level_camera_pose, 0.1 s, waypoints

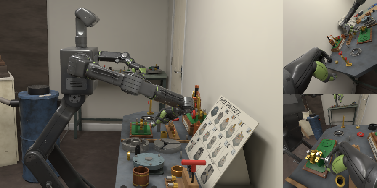R 78 481 1527, -68 73 -3, -5 -1 100, 15, tips 15 26 124, 15 66 125, 6 45 63, -10 42 56, -22 42 51. L 3 340 2064, 28 91 -30, -63 41 66, 35, tips 15 -13 125, 15 -81 126, 6 -43 74, -10 -40 66, -21 -39 60. Base. Camera 546, 1 21 98, 100 -3 0
R519620632432573497495499600015t500500500i500500500m500500500r500500500l500500500 L501585766528591470437541566035t500500500i500500500m500500500r500500500l500500500 B500500500

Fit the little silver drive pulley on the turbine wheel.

R519620632431573497495499600001t500509498i501492498m500499500l501499501 L501585766528591470437541566034t500501500 B499499500
